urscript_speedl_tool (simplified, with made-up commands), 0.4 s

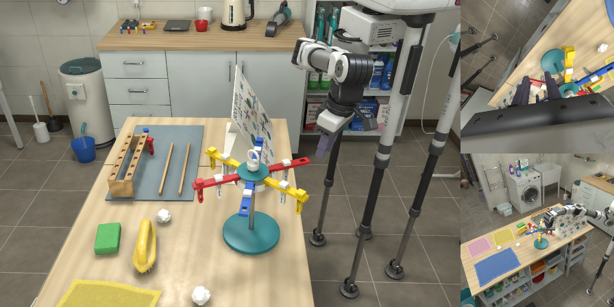R 228 563 834, -14 98 11, -62 0 -79, 30. Base. Camera 1741, 0 57 82, 100 1 0

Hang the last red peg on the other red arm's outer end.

speedl(in_tool([0.000, 0.000, 0.000, 0.00, 0.00, 0.00]), a=5)
rq_move(186)
set_base([-0.002, -0.066, 0.021])
